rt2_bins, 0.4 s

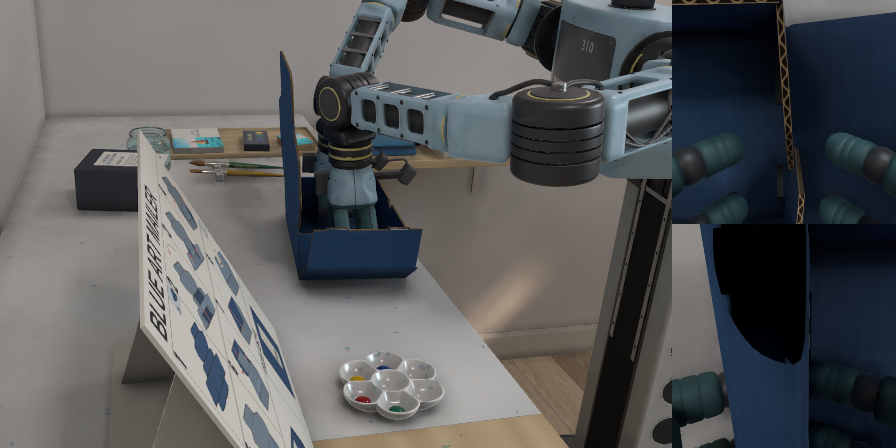R 474 -101 -4, 1 -13 -99, 0 99 -13, 8, tips 19 -6 109, 19 18 107, -19 19 107, -19 -4 108. L 470 139 42, -7 0 -100, -1 100 0, 38, tips 19 28 113, 19 -27 112, -19 -27 112, -19 27 111. Base. Camera 623 1107 486, -12 -92 -38, -99 11 5

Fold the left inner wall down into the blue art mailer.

0 128 128 128 128 128 128 239 128 128 128 128 128 128 128 128 128 128 128 128 127 128 129 128 128 128 169 128 128 128 128 128 128 128 128 128 128 128 128 128 128 128
